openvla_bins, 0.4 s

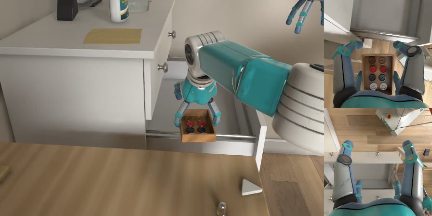R 437 -241 948, 0 88 47, -77 30 -56, 126, tips 0 -73 123, 72 0 123, 0 72 123, -72 0 123. L 82 0 817, -2 53 85, 68 -61 40, 99, tips 0 51 123, 51 0 123, 0 -61 122, -61 0 122. Camera 1212, 0 -88 -47

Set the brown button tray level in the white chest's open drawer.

128 128 128 128 128 128 255 128 128 128 128 128 128 128 128 128 128 128 128 160 97 187 123 137 133 169 128 128 128 128 128 128 128 128 128 128 128 128
